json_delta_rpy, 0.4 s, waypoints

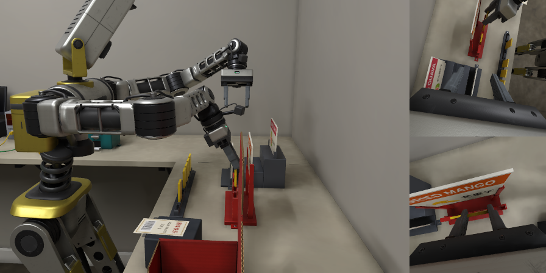R 513 -35 1009, 48 0 -88, -1 -100 0, 43. L 518 218 1144, 0 -46 -89, -100 1 0, 60. Base. Camera 487 -1107 1331, -6 97 -22, 100 6 0

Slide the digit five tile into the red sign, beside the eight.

{"right": {"position": {"x": 0.1, "y": 0.1, "z": -25.9}, "grip": 0.30}, "left": {"position": {"x": 0.2, "y": -0.2, "z": -0.2}, "rotation": {"roll": 0.0, "pitch": 0.1, "yaw": 0.1}}, "base": {"forward": -0.1, "left": 0.0, "turn_left": 0.0}}
